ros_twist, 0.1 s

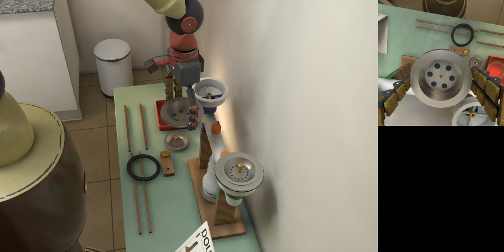R 486 35 334, 0 0 -100, -20 98 0, 111. Camera 351 -675 1011, 15 69 -71, 98 -19 2

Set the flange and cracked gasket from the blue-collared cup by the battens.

twist: {linear: {x: -0.067, y: -0.052, z: -0.215}, angular: {x: 0.00, y: 0.00, z: 0.00}}
gripper: {position: 0.105}
